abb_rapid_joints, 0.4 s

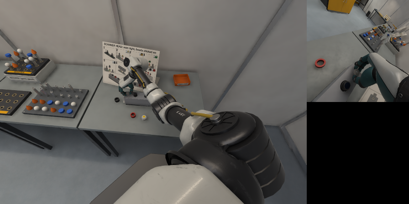R joints 39 17 62 47 -88 -67, 570 -286 913, 0 -1 -100, 48 88 -1, 17, tips 15 30 124, 24 63 125, 6 62 125, -10 43 56, -22 42 51. Torso joints 445. Base. Head -41 53. Camera 50 -54 1539, 45 -40 -80, -66 -75 0
MoveAbsJ [39.3,17.1,61.8,47.2,-87.7,-66.7], vmax, fine, tool0;
g_MoveTo 16.8;
Set_thumb [15.0,30.4,123.8];
Set_index [23.6,62.9,124.7];
Set_middle [5.6,61.5,124.7];
Set_ring [-10.0,42.5,56.0];
Set_little [-21.9,41.7,51.2];
Set_torso [444.7];
Set_base [0.0,0.0,0.0];
Set_head [-41.2,52.8];

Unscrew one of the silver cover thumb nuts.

MoveAbsJ [38.4,17.4,63.2,47.8,-87.3,-65.2], vmax, fine, tool0;
g_MoveTo 2.0;
Set_thumb [14.7,40.4,120.8];
Set_index [23.1,58.2,123.2];
Set_middle [5.6,57.1,123.2];
Set_ring [-10.5,42.0,56.5];
Set_little [-21.5,41.7,51.2];
Set_base [-0.1,-0.2,0.0];
